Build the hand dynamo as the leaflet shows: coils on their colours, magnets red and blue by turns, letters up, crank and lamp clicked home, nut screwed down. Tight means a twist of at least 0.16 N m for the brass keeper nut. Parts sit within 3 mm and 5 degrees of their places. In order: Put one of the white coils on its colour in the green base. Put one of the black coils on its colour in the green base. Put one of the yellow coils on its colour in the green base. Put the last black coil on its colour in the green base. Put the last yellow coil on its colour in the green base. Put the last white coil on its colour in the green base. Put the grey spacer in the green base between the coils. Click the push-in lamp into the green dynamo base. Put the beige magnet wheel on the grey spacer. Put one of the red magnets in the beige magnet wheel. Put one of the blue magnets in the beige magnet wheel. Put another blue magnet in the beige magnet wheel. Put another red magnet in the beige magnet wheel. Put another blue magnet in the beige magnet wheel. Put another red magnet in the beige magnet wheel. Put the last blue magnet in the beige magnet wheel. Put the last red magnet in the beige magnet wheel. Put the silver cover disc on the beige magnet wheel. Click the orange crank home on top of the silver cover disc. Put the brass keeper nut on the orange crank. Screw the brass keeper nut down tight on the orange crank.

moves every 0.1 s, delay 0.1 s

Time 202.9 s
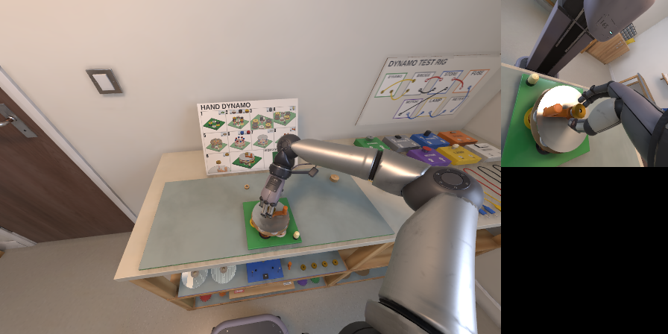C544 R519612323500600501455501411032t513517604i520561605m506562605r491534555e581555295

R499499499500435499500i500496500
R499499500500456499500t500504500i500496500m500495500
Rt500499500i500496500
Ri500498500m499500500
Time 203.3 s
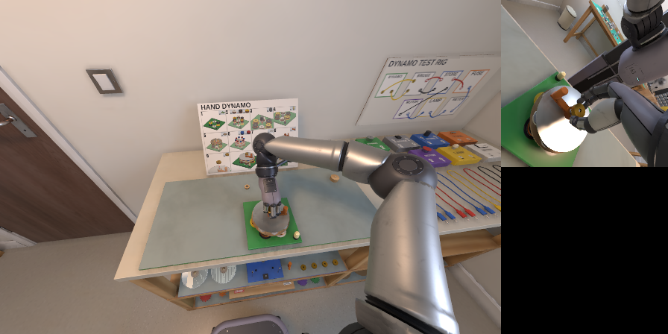C544 R519612323500600500518500402022t513522605i520556605m506556605r491534555e569553302

R500499499t500504499m499499499
Rt500509498i499497499m500497498r500500498
R499499499500501500500t501512497i499495498m500495498
R499499499500518500500r500500497e510504497
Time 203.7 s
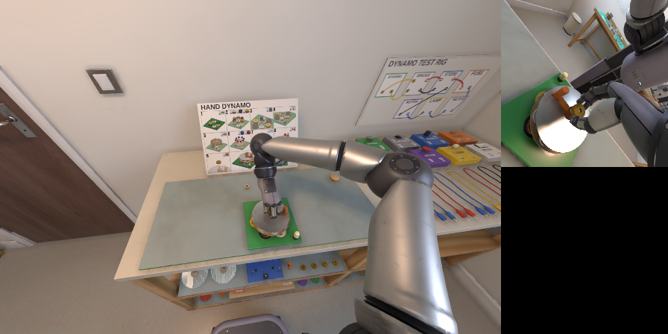C544 R519612323500600500522500402021t513522604i520556605m505556605r491534555e567553302

R499499499500539500500i499495499m500495499
R500499499500558500500r500500498
R500499499500568501500r500500498
R500499499500572501500m500495498r500500498
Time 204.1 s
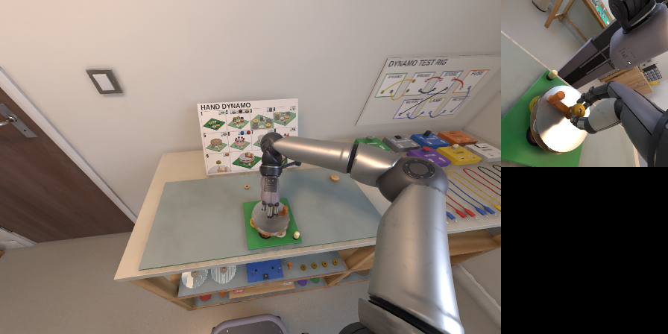C544 R519612323500600501482501402020t513523604i520555605m505555605r491534552e572554300

R499499499500573501500e548504464
R499499499500573501500r500501498
R499499499500573501500
R499499499500573501500
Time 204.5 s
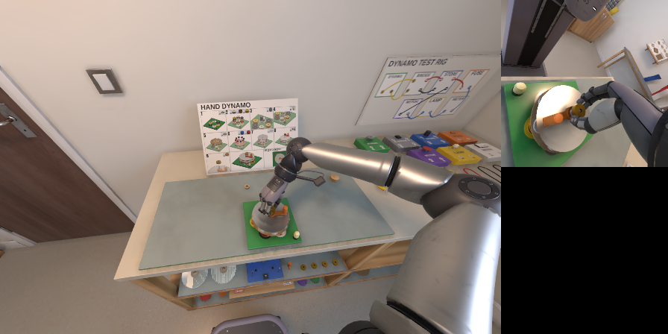C544 R519612323501600501417501444020t512523604i520555605m505555605r491534550e587554290

R499499499500572501500r500501498e533500457
R499499499500568502500
R498499499501563502500
R498499500501559502500
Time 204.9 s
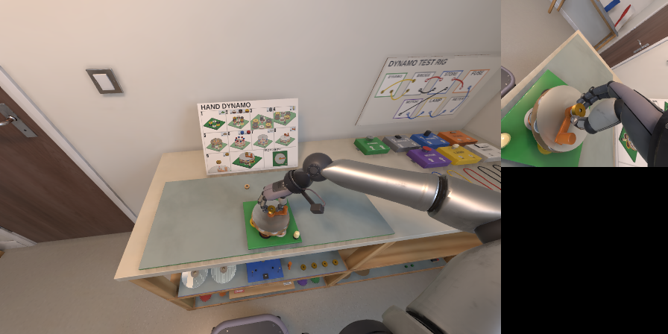C544 R519612323501600500402501517020t512523604i520556605m505556605r491535547e598554277

R498499499501555502500
R498498499501553501500e494479494
R499499499500554501500
R499499500500559501500
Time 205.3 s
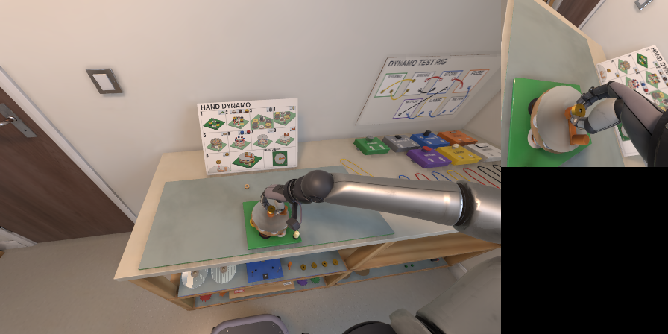C544 R519612323501600500429500570020t512523604i520556605m505556605r491535547e598547272

R499498500501564501500
R499498500501568501500e455466531
R499499500502571501500
R499499500501572500500
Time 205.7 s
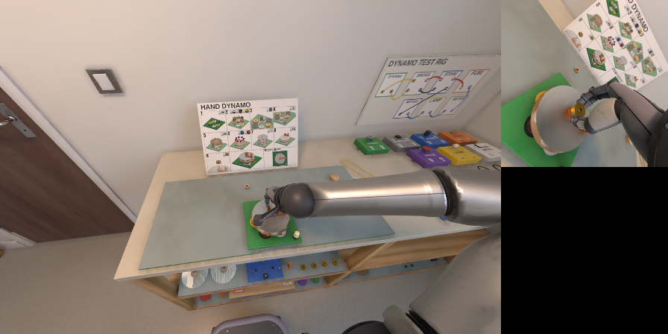C544 R519612323500600499489501599020t512523604i520556605m506556605r491535547e590539277

R498499500501566500500t502506499i500496499m499496499
R498499500501547500500t500502500i500499500m500499500e457488521
Rt500499500i500501500m500502500
R499499499t500498500i500503500m501503500
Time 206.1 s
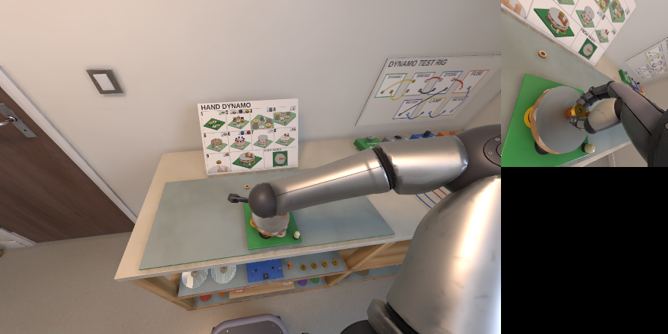C544 R519612323500600500552500585022t512522604i520556605m505556605r491535547e572531287

Rt500497500i500505500m500504500
hold
Rt500498500i500503500m500503500r500499502
Rr500499504
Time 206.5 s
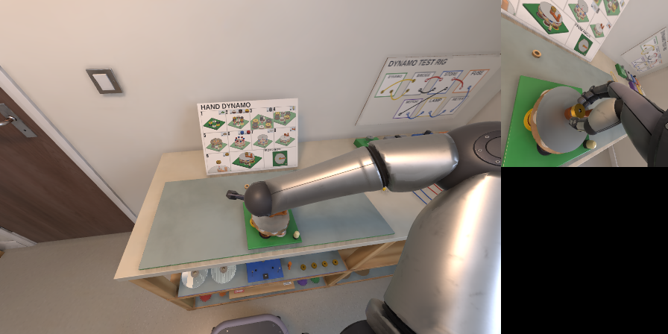C544 R518612323500600501556500583029t512519604i520560605m505560605r491535547e570531288

Rt500498500r500498505
Rr500499505
Rr500500504
hold
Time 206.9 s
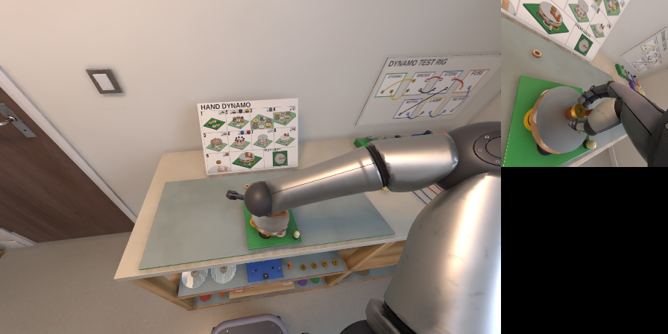C544 R518612323500600501556500583031t512517604i520561605m506561605r491533553e570531288

R500499499500494500500
R500499500500474499500r500500501
R500499500500452499500
R500500499500436499500e561525470
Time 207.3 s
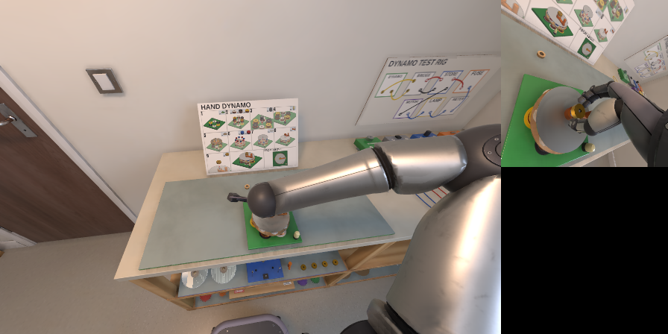C544 R519612323500600500545500589032t512517604i520561605m506561605r491534555e572531287

R500499498500430500500
R499499498501430500500
R498499499501433500500
R498499500501437500500
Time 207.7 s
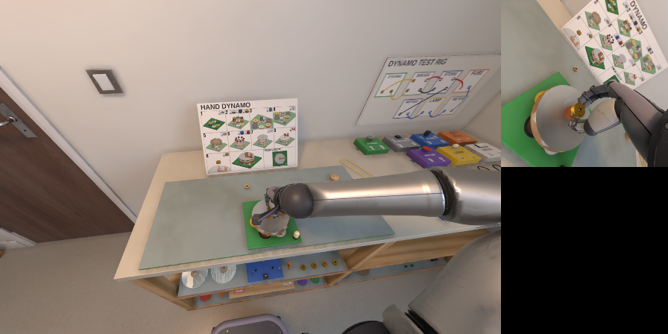C544 R519612322500600499473501596032t512517604i520561605m506561605r491534555e590539277

R498499501502441500500e522526486
R499499501502443501500
R499499501502443501500e510530505
R499499501501442500500
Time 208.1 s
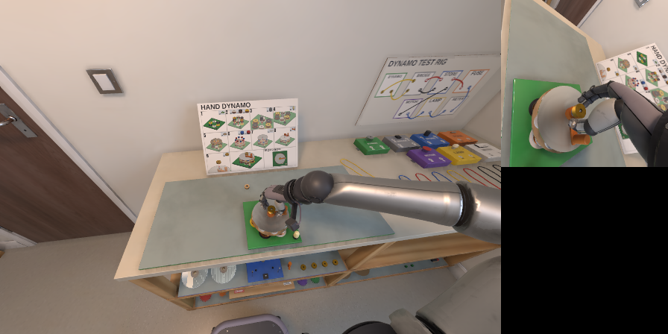C544 R519612322501600500420501561032t512517604i520561605m506561605r491534555e598548272

R499499501500438500500
R499499500500433500500
R498499499500429501500
R498498499500426501500
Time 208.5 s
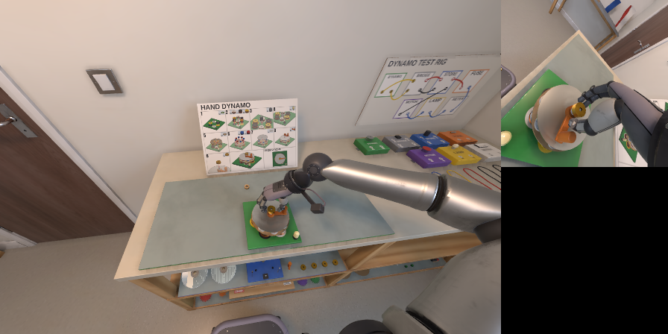C544 R519612323502600500400502498032t512517604i520561605m506561605r491534555e597554277

R497498499500425501500e461502544
R497499499500425501500
R497499499499426501500
R498499499499426500500
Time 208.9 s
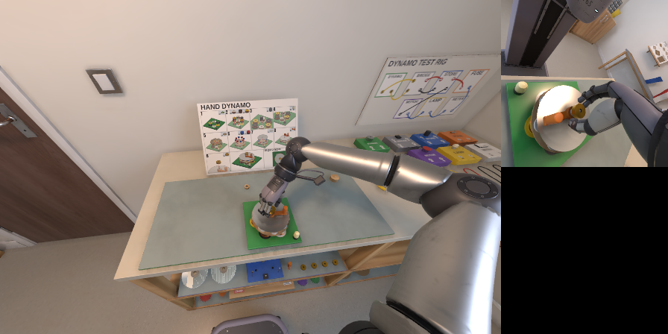C544 R519612323500600501432501427032t512517604i520561605m506561605r491534555e586554290

R499499499499427499500
R499499499500426499500t501501500i500498500m500498500
R499499499500427499500t501505500i500495500m500495500e462498518
R499499500500427499500i500495500e466491512
